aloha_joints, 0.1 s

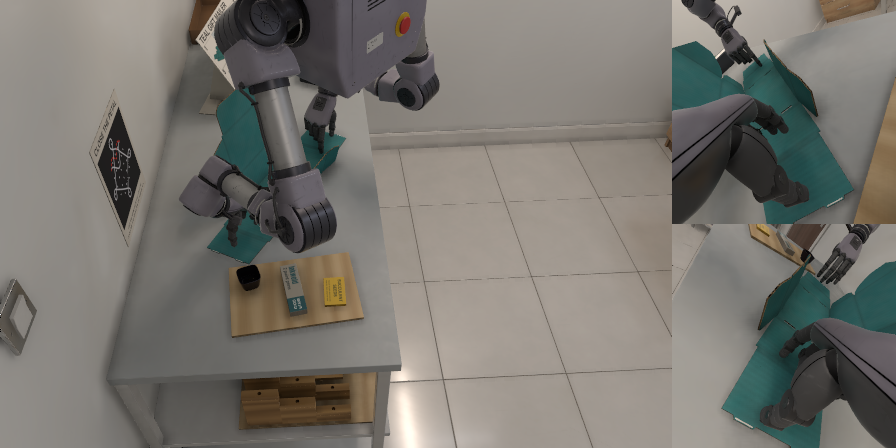R joints -13 6 102 42 -96 -100, 261 -208 17, 0 0 -100, -23 97 0, 46, tips 16 5 124, 24 90 126, 5 43 74, -11 40 66, -27 37 59. L joints -40 16 124 48 -71 -77, 160 227 50, 0 1 -100, -22 98 1, 78, tips 16 -3 125, 24 -90 125, 5 -102 127, -15 -90 122, -37 -89 109. Torso joints 702. Base. Camera -668 842 1110, 45 -53 -72, -77 -64 -2
[-0.706, 0.287, 2.156, 0.840, -1.233, -1.342, 0.81, 0.016, -0.003, 0.125, 0.024, -0.090, 0.125, 0.005, -0.102, 0.127, -0.015, -0.090, 0.122, -0.037, -0.089, 0.109, -0.230, 0.104, 1.783, 0.735, -1.684, -1.749, 0.48, 0.016, 0.005, 0.124, 0.024, 0.090, 0.126, 0.005, 0.043, 0.074, -0.011, 0.040, 0.066, -0.027, 0.037, 0.059, 0.702, 0.000, 0.000, 0.000]

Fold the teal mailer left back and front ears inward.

[-0.714, 0.296, 2.176, 0.837, -1.238, -1.318, 0.75, 0.016, -0.003, 0.125, 0.024, -0.089, 0.125, 0.005, -0.091, 0.126, -0.015, -0.090, 0.122, -0.037, -0.090, 0.108, -0.233, 0.093, 1.757, 0.709, -1.655, -1.773, 0.50, 0.014, 0.003, 0.124, 0.024, 0.088, 0.126, 0.005, 0.044, 0.074, -0.011, 0.040, 0.065, -0.027, 0.037, 0.059, 0.702, 0.000, 0.000, 0.000]
